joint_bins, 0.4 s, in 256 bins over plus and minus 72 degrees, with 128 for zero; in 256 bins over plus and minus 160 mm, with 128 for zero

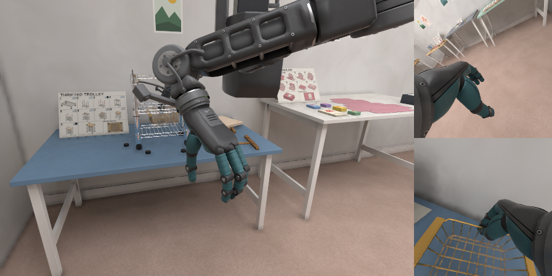R joints 7 80 -32 71 45 -40 94, 458 -769 131, 26 4 -97, 23 -97 2, 0, tips 14 48 122, 21 52 125, 6 51 125, -13 48 122. L joints 63 124 -80 137 71 -102 149, 172 573 305, 1 1 -100, 69 -73 0, 73, tips 15 -3 125, 21 -91 125, 4 -91 125, -13 -91 122. Torso joints 285. Base. Camera 198 942 529, -5 -94 -34, -100 5 2

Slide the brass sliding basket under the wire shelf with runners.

124 142 129 138 139 126 129 1 128 128 128 128 128 128 128 128 128 128 128 128 128 128 128 128 128 128 128 194 128 128 128 128 128 128 128 128 128 128 128 128 128 128 128 128
